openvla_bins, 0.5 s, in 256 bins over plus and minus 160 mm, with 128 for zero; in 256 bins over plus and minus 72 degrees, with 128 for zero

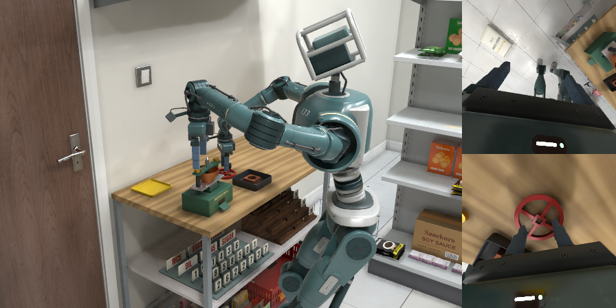R -28 55 2278, 0 93 36, -24 -35 91, 51. L -95 11 1522, 0 94 35, 11 -35 93, 110. Base. Camera 904, 0 -93 -35

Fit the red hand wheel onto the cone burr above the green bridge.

127 143 133 128 128 128 117 128 128 128 128 128 128 255 128 128 128
